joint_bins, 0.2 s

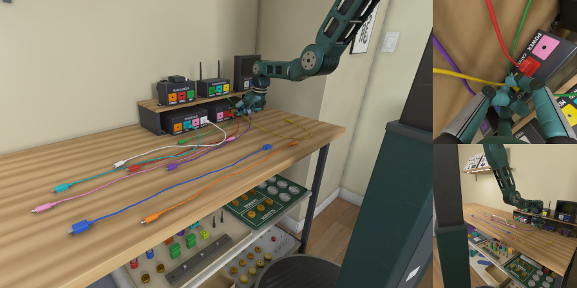R joints -2 20 65 1 -82 -13, 586 40 33, 66 18 -73, 70 18 69, 15, tips 0 29 106, 8 5 148, -8 4 148. Torso joints 816. Base. Camera -311 623 370, 81 -41 -42, -45 -89 1

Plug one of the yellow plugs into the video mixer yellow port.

130 114 152 128 119 126 32 128 128 128 128 128 128 128 128 128 128 129 128 128
